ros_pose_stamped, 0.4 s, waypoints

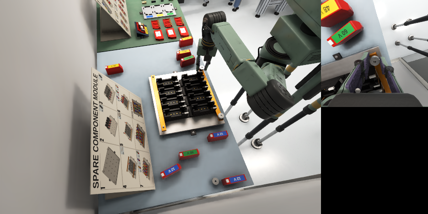R 493 -111 927, 0 1 -100, -94 35 1, 28. Base. Camera 805 451 1596, -8 -48 -87, -98 19 -2
pose: {position: {x: 0.4934, y: -0.1112, z: 0.9265}, orientation: {x: -0.570, y: 0.821, z: 0.004, w: 0.001}}
gripper: {position: 0.0280}
base: {forward: 0.0000, left: 0.0000, turn_left: 0.000}

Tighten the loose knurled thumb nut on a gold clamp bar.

pose: {position: {x: 0.4933, y: -0.1113, z: 0.9265}, orientation: {x: -0.597, y: 0.802, z: 0.006, w: 0.000}}
gripper: {position: 0.0198}
